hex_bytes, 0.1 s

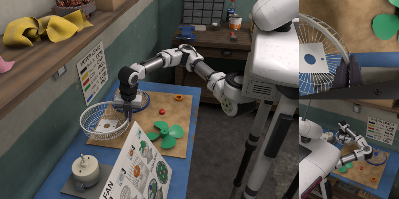R -118 689 793, -8 100 0, 99 8 -5, 4. Base. Camera 850, -2 59 80, 100 3 0

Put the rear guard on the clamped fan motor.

7CF7A67B67FE7EF719FF0800800800
